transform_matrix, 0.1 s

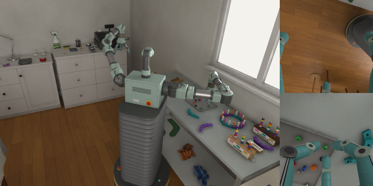R 329 -485 114, 0 0 -100, -59 81 0, 27, tips 0 -21 147, 19 11 147, -19 11 147. L 498 414 399, 0 0 -100, 0 -100 0, 142, tips 0 82 147, 71 -41 147, -71 -41 147. Base. Camera -1323 -427 1044, 82 29 -49, 34 -94 2
right matrix: -0.807 -0.591 -0.002 0.329 -0.591 0.807 -0.003 -0.485 0.003 -0.001 -1.000 0.114; gripper: 0.027; thumb: 0.000 -0.021 0.147; index: 0.019 0.011 0.147; middle: -0.019 0.011 0.147
left matrix: 1.000 0.000 -0.002 0.498 0.000 -1.000 0.000 0.414 -0.002 0.000 -1.000 0.399; gripper: 0.142; thumb: 0.000 0.082 0.147; index: 0.071 -0.041 0.147; middle: -0.071 -0.041 0.147
base: 0.000 0.000 0.000

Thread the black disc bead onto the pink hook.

right matrix: -0.716 -0.698 -0.003 0.363 -0.698 0.716 -0.002 -0.430 0.004 0.000 -1.000 0.097; thumb: 0.000 -0.022 0.147; middle: -0.019 0.010 0.147
left matrix: 1.000 0.000 -0.002 0.498 0.000 -1.000 0.000 0.414 -0.002 0.000 -1.000 0.398
